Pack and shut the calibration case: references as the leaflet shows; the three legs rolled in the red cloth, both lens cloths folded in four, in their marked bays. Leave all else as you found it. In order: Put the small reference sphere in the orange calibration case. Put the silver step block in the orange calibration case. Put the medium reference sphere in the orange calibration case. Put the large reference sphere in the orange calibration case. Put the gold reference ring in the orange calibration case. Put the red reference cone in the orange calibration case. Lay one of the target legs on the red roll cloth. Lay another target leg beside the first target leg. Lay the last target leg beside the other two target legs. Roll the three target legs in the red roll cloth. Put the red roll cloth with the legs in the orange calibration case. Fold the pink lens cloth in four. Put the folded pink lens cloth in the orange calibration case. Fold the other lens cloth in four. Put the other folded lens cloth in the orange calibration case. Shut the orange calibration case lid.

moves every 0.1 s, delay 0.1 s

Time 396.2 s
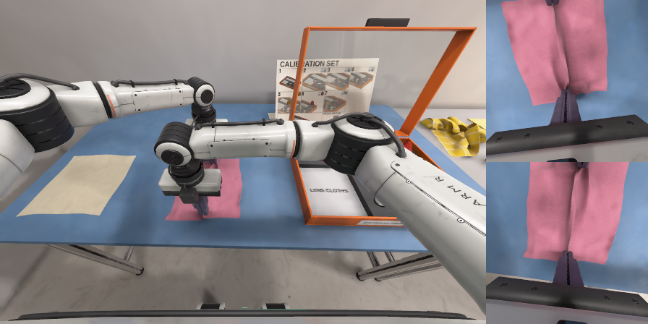C547 R472614305500600500600500499002e547545303 L473614356500600500400500501002e422531302 E500548

R500477499 L500477499
R499476498 L500475498e498486498
R499475496 L500475496e497484497
R499475494 L499476495e497484497
R499476493 L499476494
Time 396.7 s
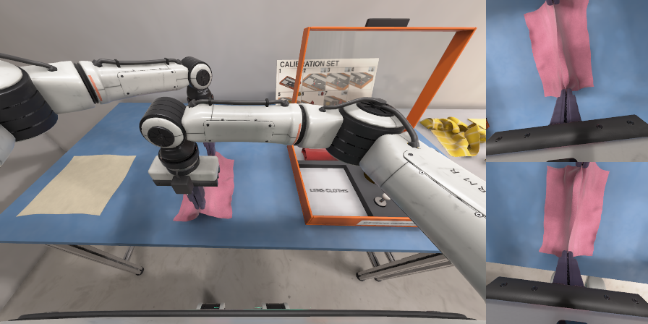C547 R471602304500600500600500498002e547539303 L473602355500600500400500501002e421525301 E500548

R498477492 L498476492
R499478492 L498478492
R499480493e498486499 L499481493
R499485494 L500486495
R499490496 L499489497
